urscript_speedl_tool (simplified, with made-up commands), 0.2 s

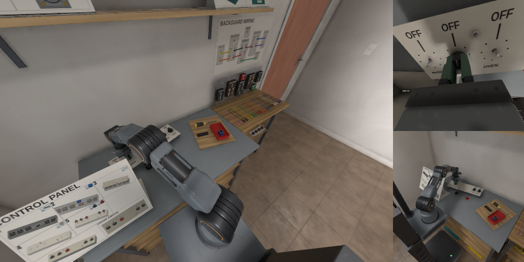R -411 663 452, -1 100 0, 67 1 74, 13. Base. Camera 750, 0 71 71, 100 0 0

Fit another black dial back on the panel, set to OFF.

speedl(in_tool([0.000, 0.000, 0.036, 0.00, 0.00, 0.00]), a=5)
rq_move(255)
set_base([0.000, 0.000, 0.00])
